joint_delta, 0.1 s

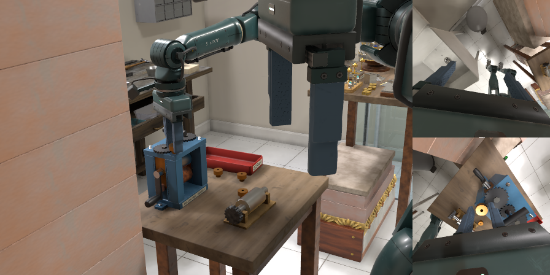R joints 89 44 -95 80 -90 83 -165, 542 -273 163, 0 0 -100, 35 -94 0, 33. L joints -27 132 33 84 127 -92 16, 455 382 414, 0 0 -100, 0 -100 0, 110. Torso joints 417. Base. Camera 577 769 561, -10 -93 -35, -99 12 -4

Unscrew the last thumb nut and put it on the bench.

R497500504500497502715500
